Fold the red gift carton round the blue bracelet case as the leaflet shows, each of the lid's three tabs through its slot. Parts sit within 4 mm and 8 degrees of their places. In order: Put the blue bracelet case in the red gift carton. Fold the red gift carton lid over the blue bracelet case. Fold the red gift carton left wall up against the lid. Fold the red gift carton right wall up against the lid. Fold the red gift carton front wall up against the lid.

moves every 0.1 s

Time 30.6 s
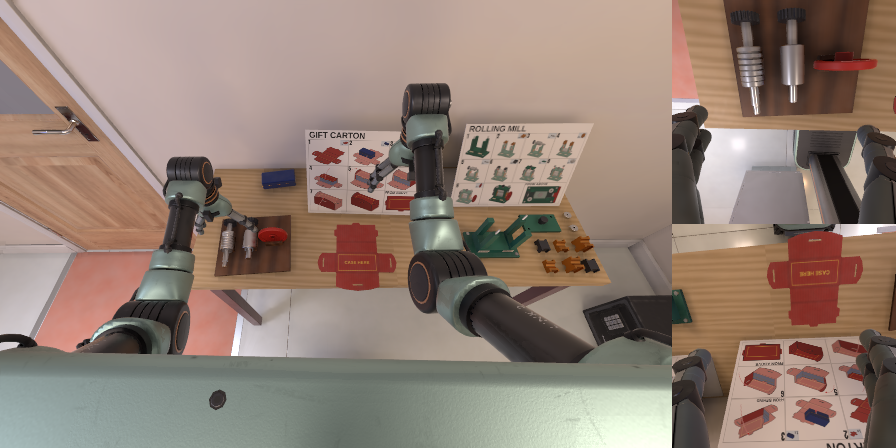C559 R545643361500600500400500503126t500425646i512574647m488574647e547610286 L427675350500600500600500497126t500575645i512426647m488426647e429622270

R501499499 L501499499
B503502498
B511506494
B523512488
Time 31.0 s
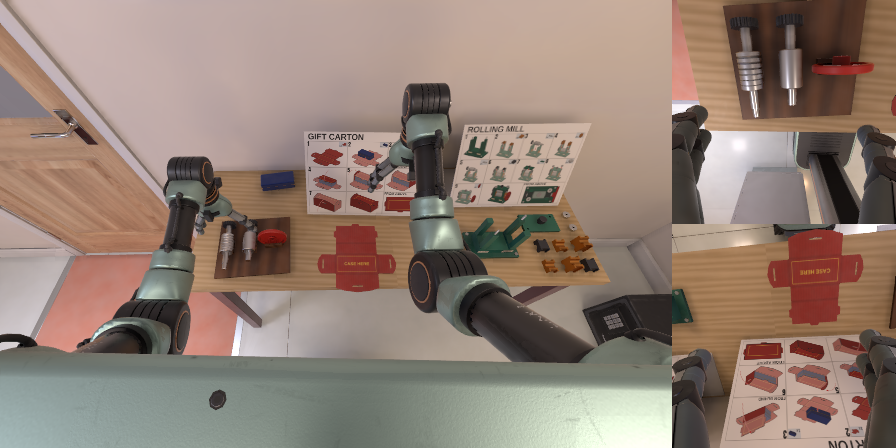C559 R545642362500600500400500503126t500425646i512574647m488574647e547610287 L427675351500600500600500497126t500575645i512426647m488426647e428622271

B534517482
L498502504 B545522477
B551524474
B555526471
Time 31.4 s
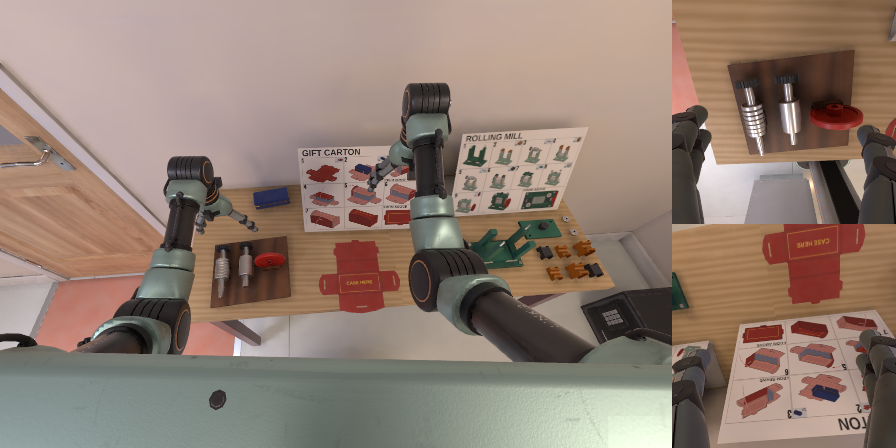C559 R545643362500600500400500503126t500425646i512574647m488574647e549609284 L427676351500600500600500497126t500575645i512426647m488426647e430622267

B557528470
B555527471
R501498495 B551524473
B546522476
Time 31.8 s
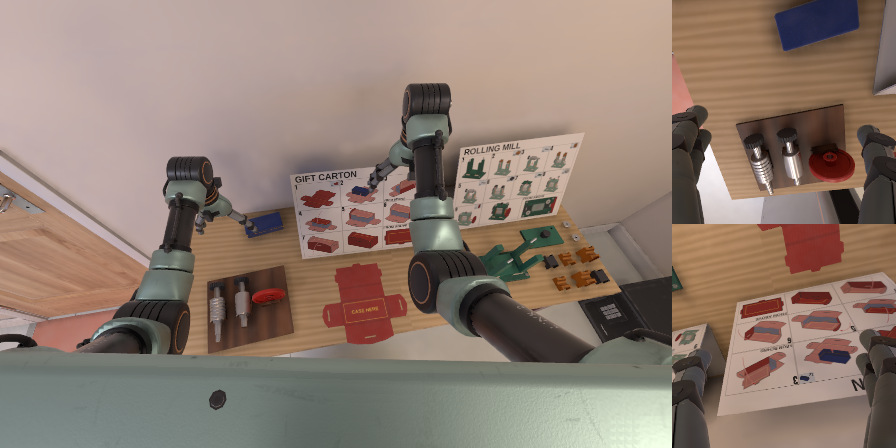C559 R545643361500600500400500503126t500425646i512574647m488574647e549610283 L428676350500600500600500497126t500575645i512426647m488426647e430622266

B538518480
B527514485
B516508491
hold
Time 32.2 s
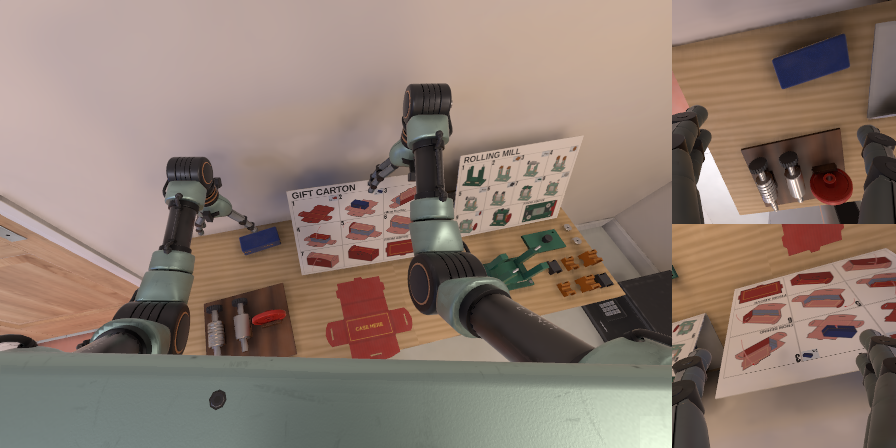C559 R545643360500600499400500503126t500425646i512574647m488574647e548610283 L428676349500600499600500497126t500575645i512426647m488426647e430622267

hold
hold
hold
hold
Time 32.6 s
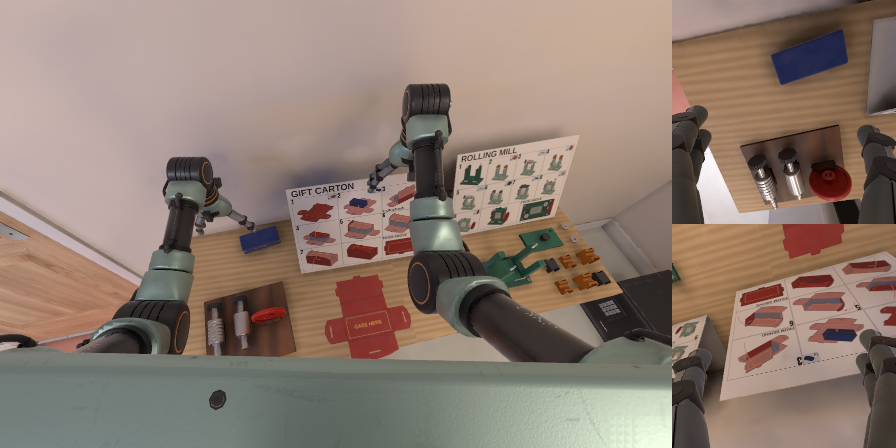C559 R545643362500600500400500503126t500425646i512574647m488574647e547610287 L427675351500600500600500497126t500575645i512426647m488426647e428622272

hold
hold
hold
hold
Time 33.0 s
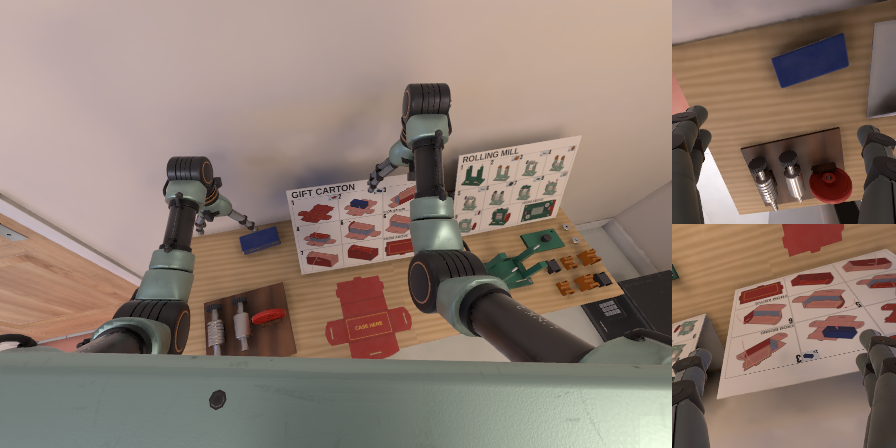C559 R545643361500600500400500503126t500425646i512574647m488574647e548610285 L427675350500600500600500497126t500575645i512426647m488426647e429622270

hold
R500502497500498502500t500502500i500498500m500498500 L501498499501503498500t500497500i500503500m500503500
R499507495500495505500t500511500i500489500m500489500 L501498500502508496500t500489500i500511500m500511500
R497513490501491510500t500512500i500488500m500488500 L500496500505515494500t500488500i500512500m500512500
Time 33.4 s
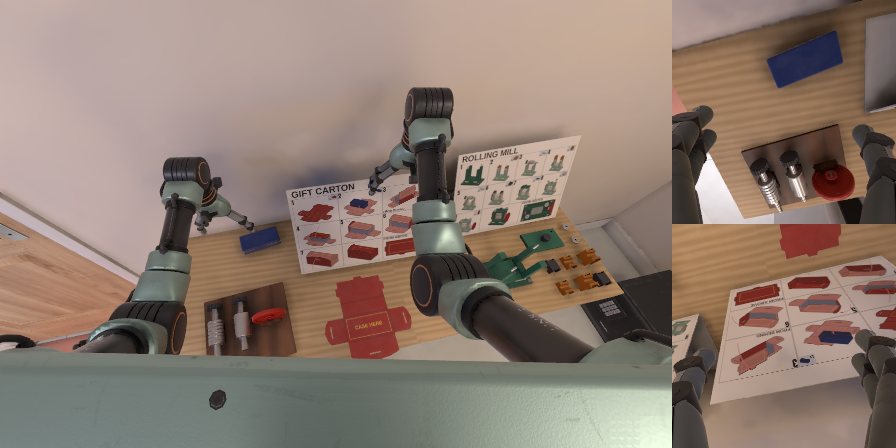C559 R544645360495600500400495498118t500432646i512567647m488567647e548611285 L428675350504600502599496489118t500568646i512433647m488433647e428622270

R496518484501486514500t500510499i500489499m500489499 L501493500508521491500t500490500i500511500m500511500
R494521477502482519500t500507499i500490499m500490499 L502489498511528487500t500492500i500511500m500511500
R493522472504479523500t500506500i500489500m500489500 L503486498514533485500t500494500i500511500m500511500
R492519468506477526500t500506500i500490500m500490500 L504481498517536485500t500494500i500511500m500511500
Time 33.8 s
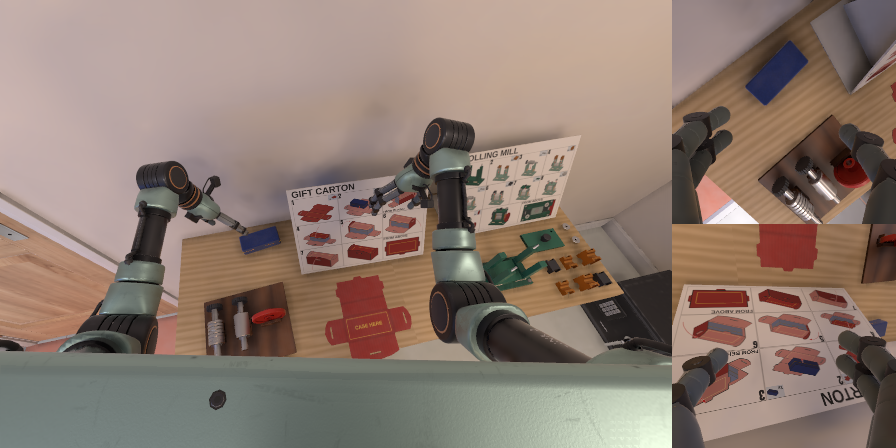C559 R541654351467594499410468471095t500442646i512553647m488553647e557619276 L429670351526596512583484447094t500558646i512447647m488447647e418621265

R491514466507478527500t500506500i500494500m500494500 L505477497519536486500t500494500i500504500m500504500
R492507465508479526500t500508500i500496500m500496500 L505474496520534487500t500493500i500504500m500504500
R493502464509480526500t500500501i500497500m500497500 L505473496520531488500t500501500
R494497468508484522500t500510501i500488500m500488500 L505477496517524490500t500492501i500511500m500511500
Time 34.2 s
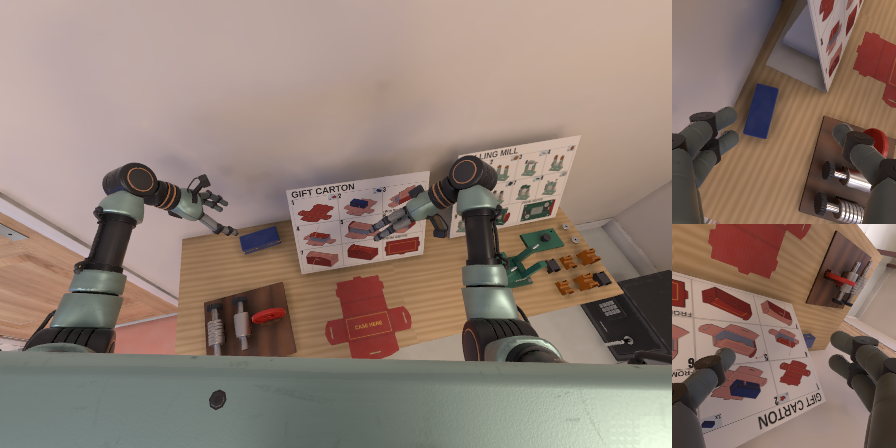C559 R536656336436576495440445442084t500447646i512548647m488548647e570625262 L431660350550584520546493412084t500553646i512452647m488452647e405617259

R495496473507488518500t500503500i500499500m500499500 L504482497513517492500t500497500i500501500m500501500
R497496482505493512500t500507499i500497500m500497500 L503488498508510495500t500493500i500504500m500504500
R499497490502496508500t500499499i500505500m500505500 L502494499504505498500t500500499i500496500m500496500
R500498495501498504500i500504500m500504500
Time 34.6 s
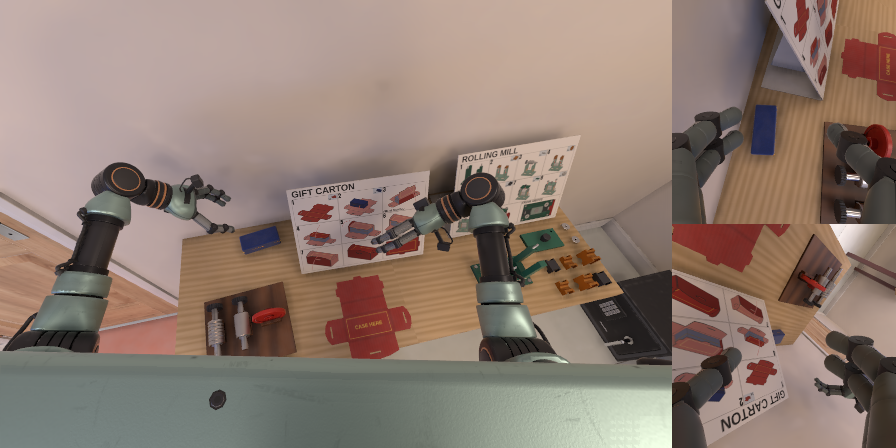C559 R534655330425566493455441433075t500453646i512545647m488545647e575627255 L433655350558579521534500406076t500548646i512455647m488455647e401615258

hold
hold
L500498498
hold
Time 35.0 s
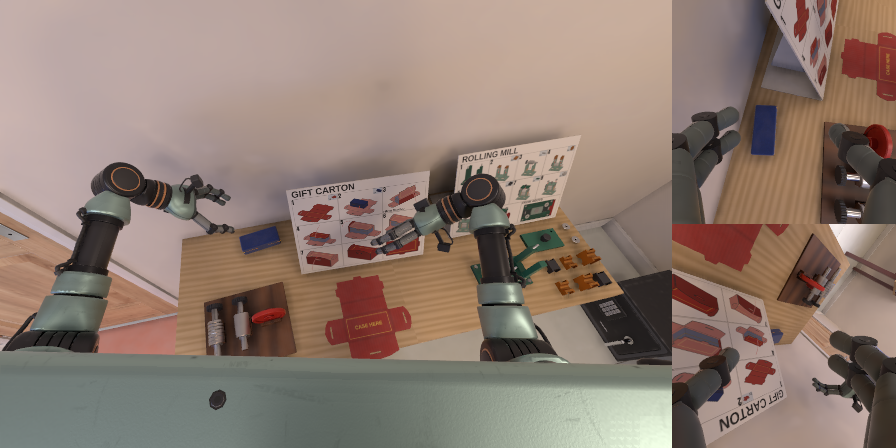C559 R534655330425565493455441433079t500451645i512548647m488548647e576627255 L433655349558579521534500406079t500549646i512453647m488453647e400615257

hold
R501499498 L501498498
L501498498
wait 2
R500500499 L500500498
R500505499e499506502 L500505499e501507501
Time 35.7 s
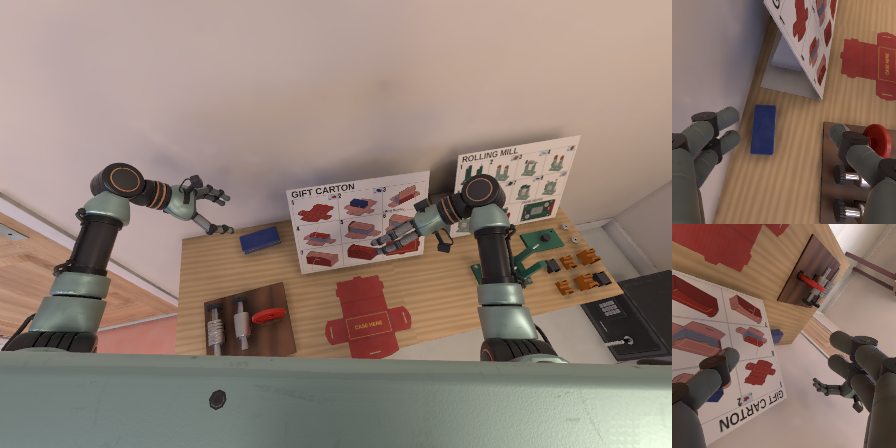C559 R534655329425566493455441433079t500451645i512548647m488548647e576627255 L433655349558579521534500406079t500549646i512453647m488453647e400615257

R500512499e500514502 L501512499e501514502
R501519499e500520502 L501519499e501520502
R501524499e499521501 L501524499e502523501
R501526499e499522501 L501526499e503523501
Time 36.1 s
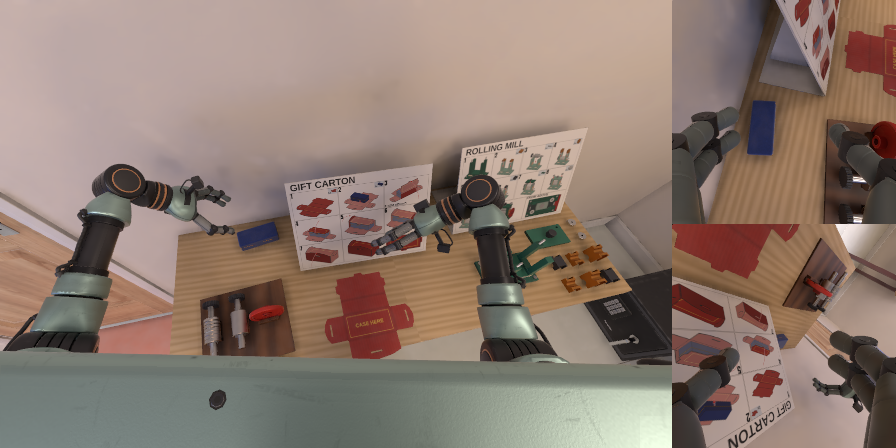C559 R535655329425566493455441433079t500451645i512548647m488548647e576627255 L433656349558579521534500406079t500549646i512453647m488453647e400615257

R500523498e499521501 L500522499e502522501
R500521498e499521501 L500520499e501521501
R500519499e499520502 L500518499e501520501
R501519499e500520502 L501519499e501520501
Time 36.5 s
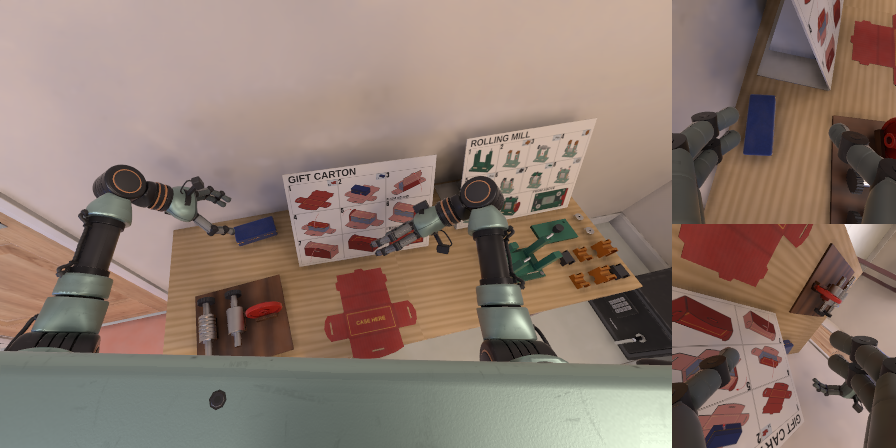C559 R534656329425565493455441433079t500451645i512548647m488548647e576626254 L433657349558579521534500406079t500549646i512453647m488453647e401614257

R501519499e500521502 L501519499e501521501
R501519499e500521502 L501520499e500521501
R500520499e499520502 L500520499e501521501
R500520499e499520502 L500519498e501520501
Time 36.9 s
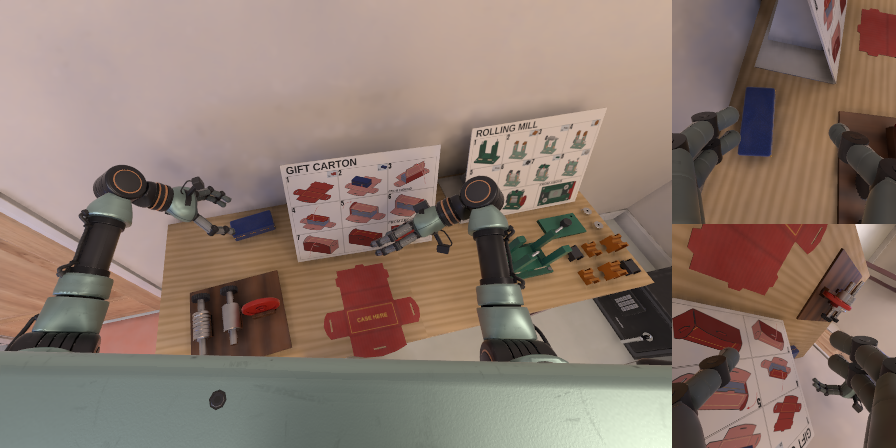C559 R534656329425565493455441433079t500451645i512548647m488548647e576626254 L433657349558579521534500406079t500549646i512453647m488453647e401614257

R500518499e500520502 L500517499e500520501
R501515499e501521502 L500514499e499520502
R501508499e501515503 L501508499e499514502
hold
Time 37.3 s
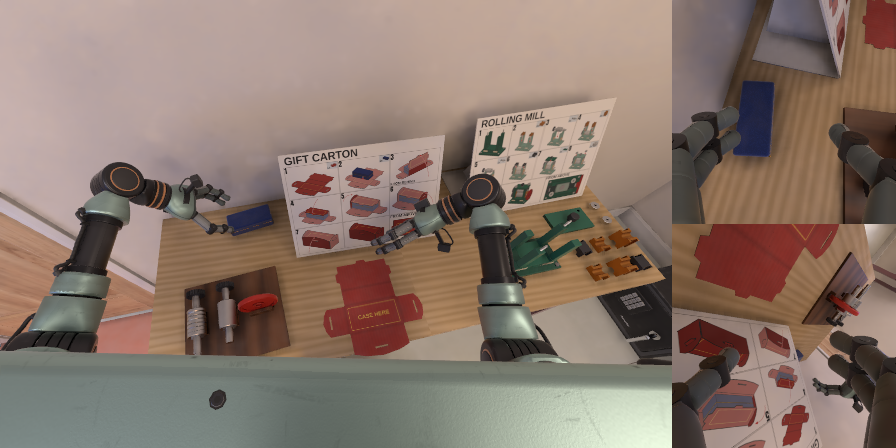C559 R534654329425565493455441433079t500451645i512548647m488548647e576627254 L433655349558579521534500406079t500549646i512453647m488453647e400615257

hold
hold
hold
hold
L500502501
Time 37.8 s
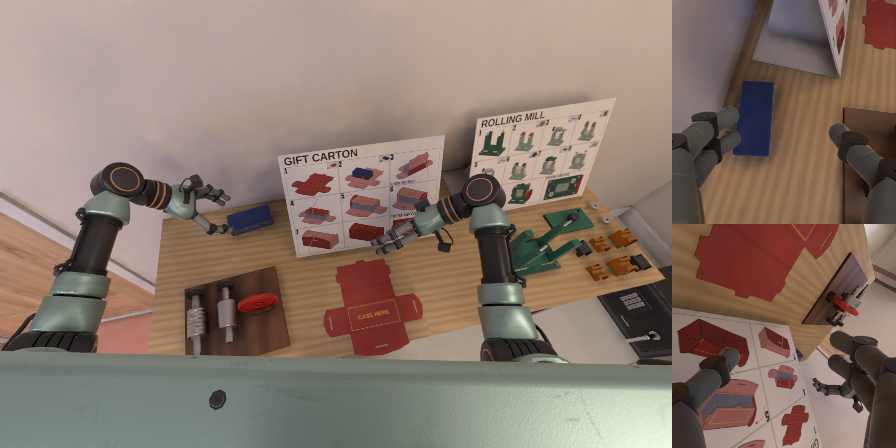C559 R534654329425566493455441433079t500451645i512548647m488548647e576627255 L433655349558579521534500406079t500549646i512453647m488453647e400615257

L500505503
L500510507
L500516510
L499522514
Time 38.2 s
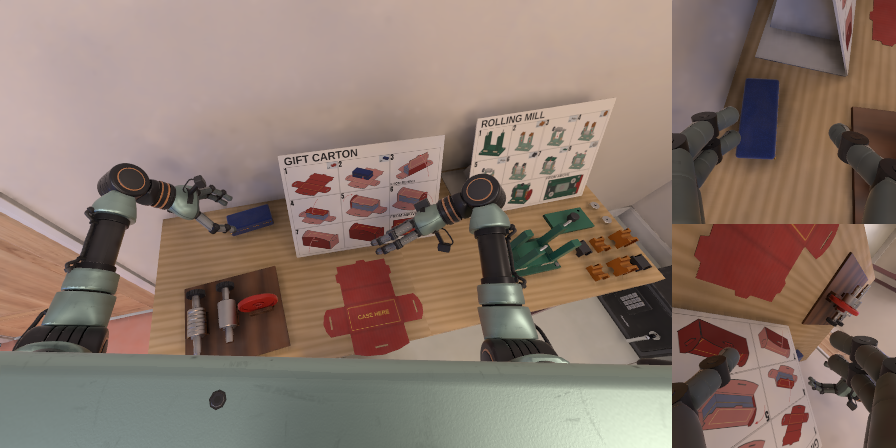C559 R534654329425566493455441433079t500451645i512548647m488548647e576627255 L433658351558579521534500406079t500549646i512453647m488453647e404616261

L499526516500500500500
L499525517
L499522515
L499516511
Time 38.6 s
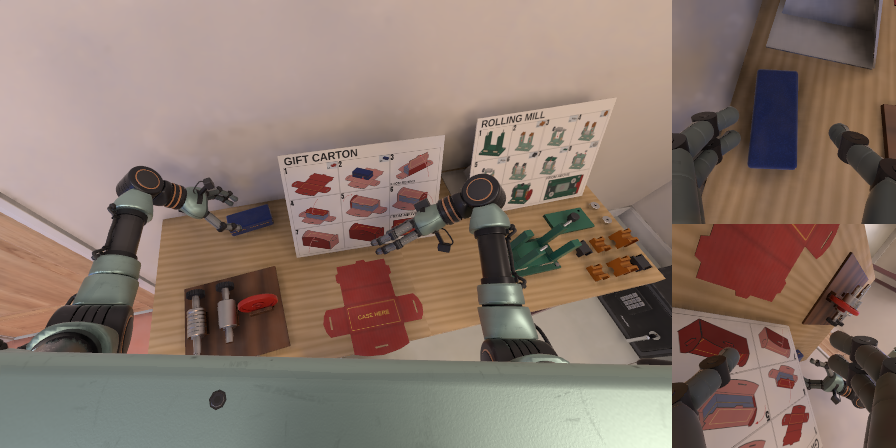C559 R534655329425566493455441433079t500451645i512548647m488548647e576627254 L432670359558579520533500406079t500549646i512453647m488453647e410616269

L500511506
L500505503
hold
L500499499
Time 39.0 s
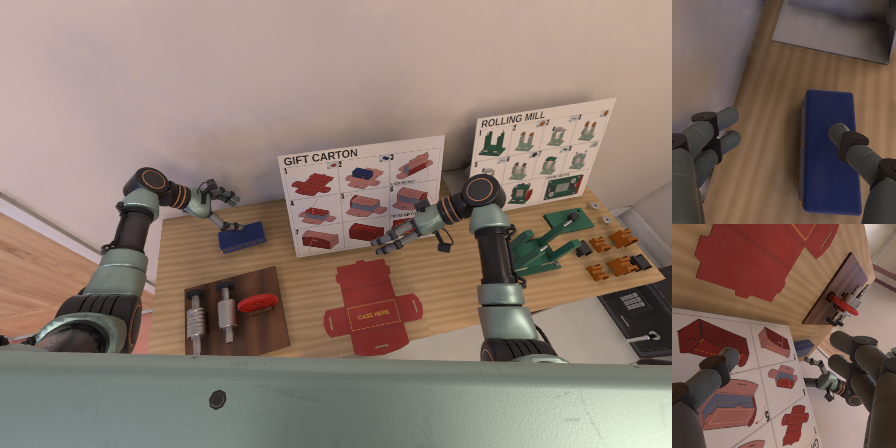C559 R534654329425565493455441433079t500451645i512548647m488548647e576627254 L432674361558579521534500406079t500549646i512453647m488453647e412616272

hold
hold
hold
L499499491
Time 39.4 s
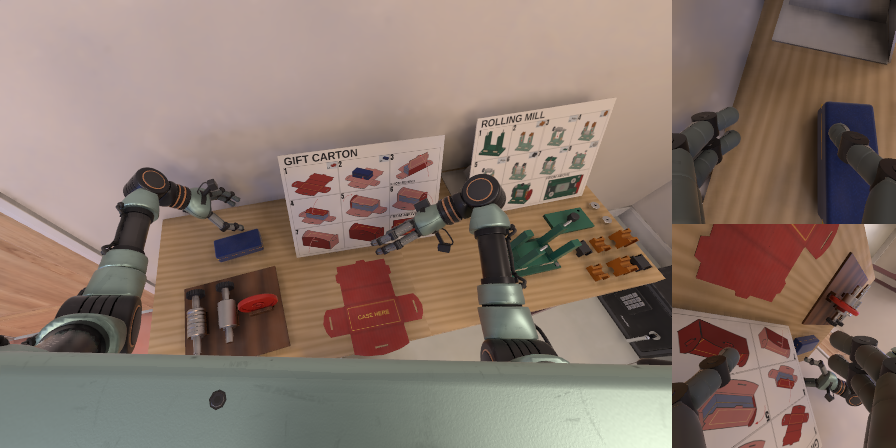C559 R534655329425565493455441433079t500451645i512548647m488548647e576627254 L432674361558579521534500406079t500549646i512453647m488453647e412616271

L497499482500501500500
L494499471
L493499464
L493500462500501500500
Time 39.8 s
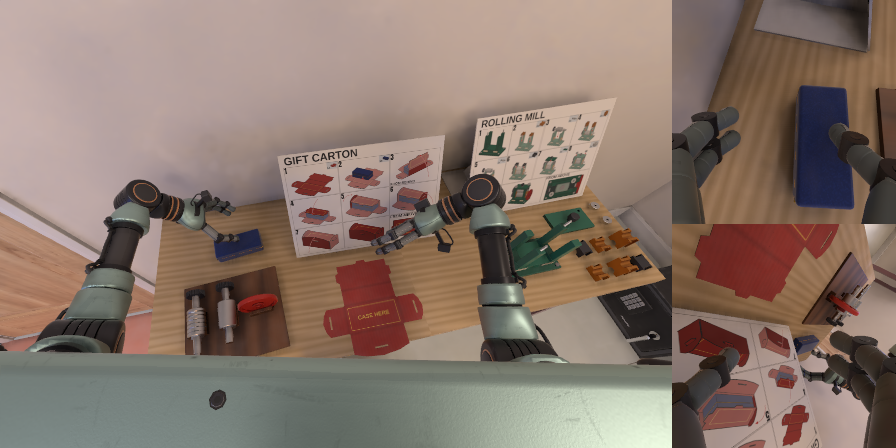C559 R534654329425565493455441433079t500451645i512548647m488548647e576627254 L429674351558579520533500406079t500549646i512453647m488453647e406618260

L494502465t500495500i500504500m500504500
L497507477500501499500t500494500
L498513487i500504500m500504500
L500517495t500498500i500501500m500501500
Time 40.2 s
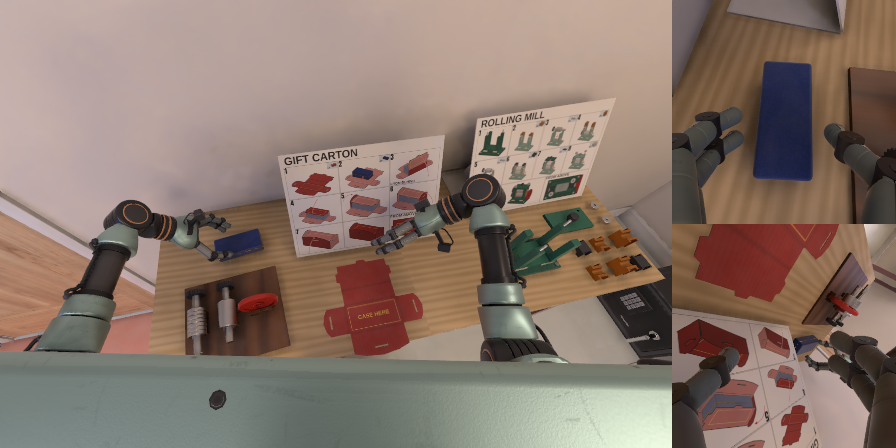C559 R534654329425566493455441433079t500451645i512548647m488548647e576627255 L427677341559579520532500405071t500544646i512456647m488456647e402617251

L501519498t500492499i500507499m500507499
L501516499t500497500i500502500m500502500
L500512499t500490499i500508499m500508499
L500507499t500504500i500498500m500498500
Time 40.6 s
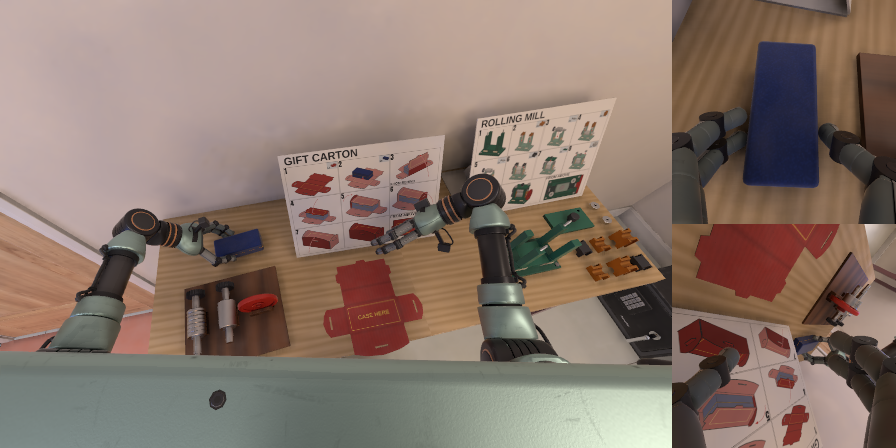C559 R534655329425565493455441433079t500451645i512548647m488548647e576627255 L427684340559579519532500405061t500539645i512460647m488460647e404619252

hold
hold
Lt500495500i500505500m500505500
Lt500492500i500509500m500509500
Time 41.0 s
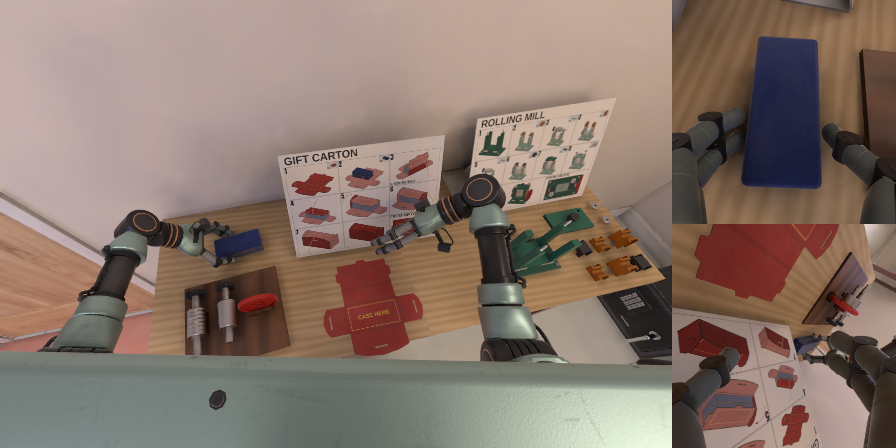C559 R534655329425565493455441433079t500451645i512548647m488548647e576627255 L427685340559579519532500405067t500543645i512459646m488459646e405619252

Lt500497500i500502500m500502500
Lt500492499i500506499m500507499
Lt500485497i500511498m500511498
Lt500480495i500515497m500515497
hold
Lt500480495i500517497m500517497
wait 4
L500499500
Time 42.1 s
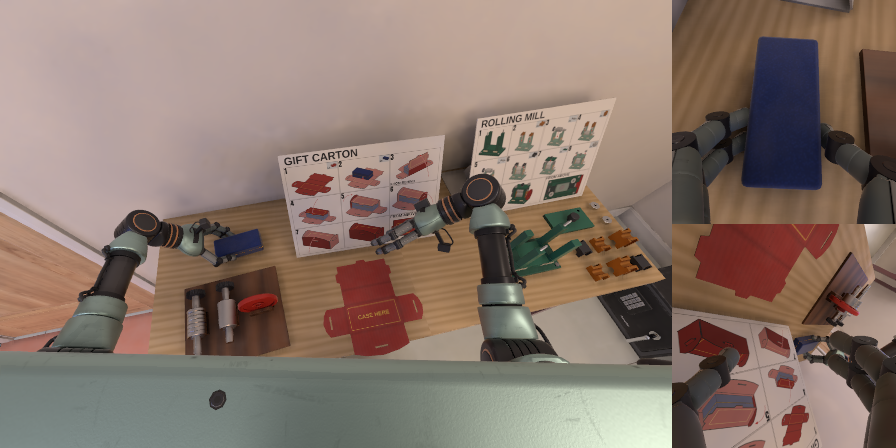C559 R534655329425565493455441433079t500451645i512548647m488548647e576627255 L427685340559579519532500405052t500535645i512465646m488465646e405619252

hold
hold
hold
L501495499
L501491499
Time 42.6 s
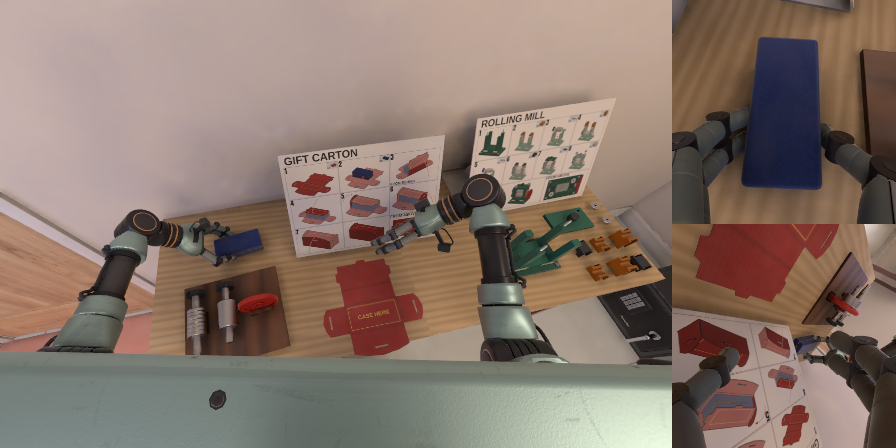C559 R534655329425566493455441433079t500451645i512548647m488548647e576627255 L427685340559579519532500405052t500535645i512465646m488465646e405619252

L500482499
L500474499
L500462500
L500453500
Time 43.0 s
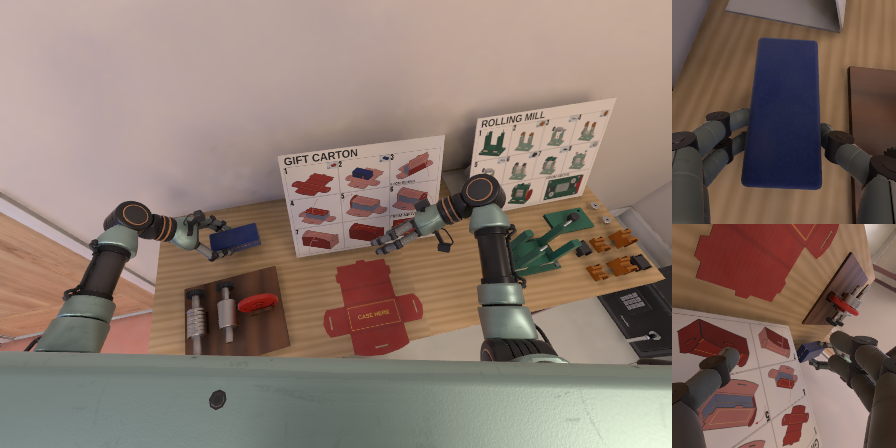C559 R534655329425565493455441433079t500451645i512548647m488548647e576627255 L427674340558579520532500405052t500535645i512465646m488465646e400617250

L503450499500501500500
L507450498500502500500
L517457496500504499500
L527469492499507499500
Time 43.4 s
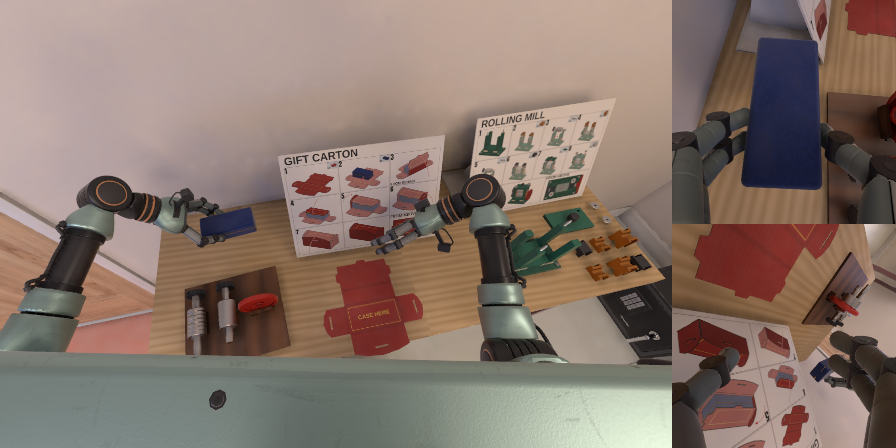C559 R535655329425566493455441433079t500451645i512548647m488548647e576627255 L431654340559579518529500404052t500535645i512465646m488465646e393611250

L539482489499510499500
L550490486500512499500
L557494485500514500500
L559493484500514500500
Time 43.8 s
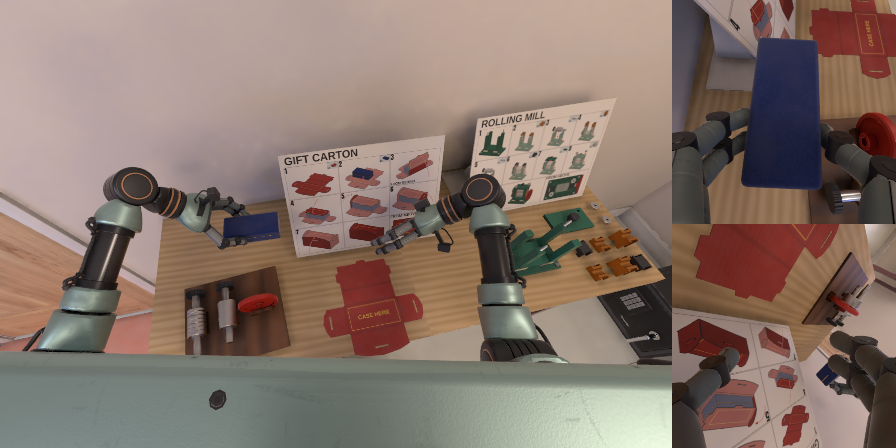C559 R534654329425566493455441433079t500451645i512548647m488548647e576627255 L450649334561579507513499401052t500535645i512465646m488465646e406620252

L558490484500513500500
L553487485500512500500
L543486487500509500500
L532488490500507500500
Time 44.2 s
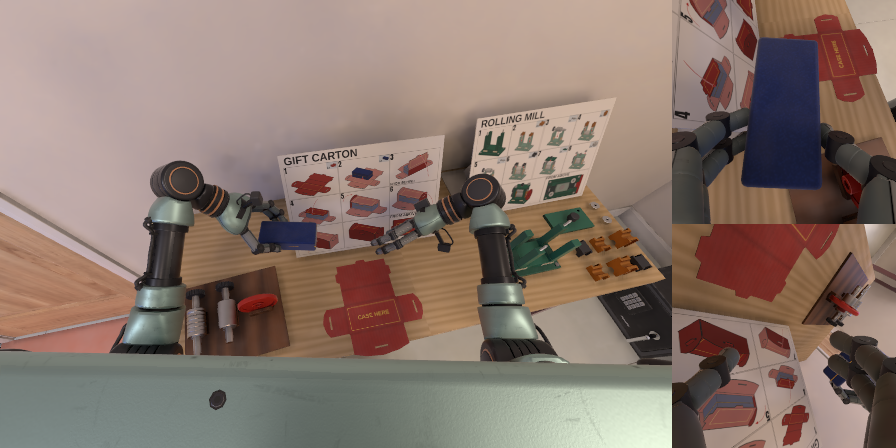C559 R534655329425565493455441433079t500451645i512548647m488548647e575627255 L472645328561579497496499400052t500535645i512465646m488465646e429627255

L519492493
L509495496500502499500
L503498498
hold
